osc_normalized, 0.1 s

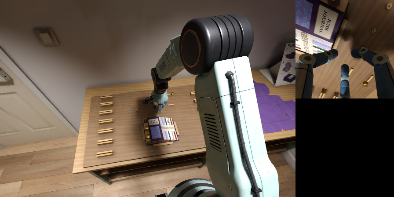R 486 67 100, -3 -2 -100, 99 -11 -3, 32, tips 0 -24 146, 21 11 146, -21 12 146. Base. Head -9 52. Camera 43 199 765, 61 -9 -78, -15 -99 0

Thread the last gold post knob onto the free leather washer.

[0.095, -0.081, -0.019, 0.008, 0.003, 0.265, 0.55, 0.000, 0.000, 0.000, 0.000, 0.000, 0.000, 0.000, 0.000, 0.000, 0.000, 0.000, 0.000, 0.000, 0.000]
